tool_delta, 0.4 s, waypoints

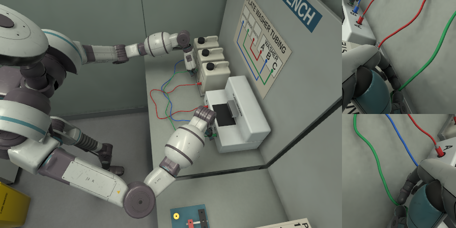R 214 994 522, 43 84 -34, -7 40 91, 0, tips 25 45 132, 29 69 134, 9 55 83. L 151 994 1047, 35 89 30, -17 -25 95, 0, tips 25 -45 134, 28 -70 135, 9 -54 83. Base. Camera 1894, -1 83 56, 100 1 0

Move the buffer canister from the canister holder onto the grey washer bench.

R519460455501500500531t499478503i495525502m500500510 L513505478500500500530t499521502i495477502m500500510 B500500500
